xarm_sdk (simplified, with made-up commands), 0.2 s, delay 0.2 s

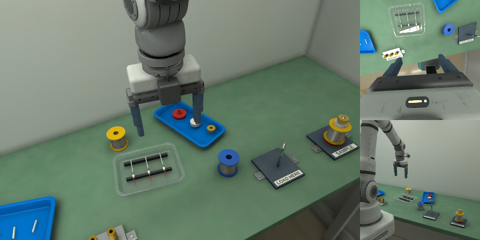R 477 137 265, 0 0 -100, 0 -100 0, 97. Base. Camera 113 195 608, 72 -16 -68, -26 -96 -5
arm.set_servo_cartesian([477.3, 137.1, 265.5, 180.0, 0.0, 0.0])
arm.set_gripper_position(753)
base.move(0.0, 0.0, 0.0)

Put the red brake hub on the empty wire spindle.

arm.set_servo_cartesian([560.6, 112.5, 229.0, 180.1, -0.3, 0.0])
arm.set_gripper_position(305)
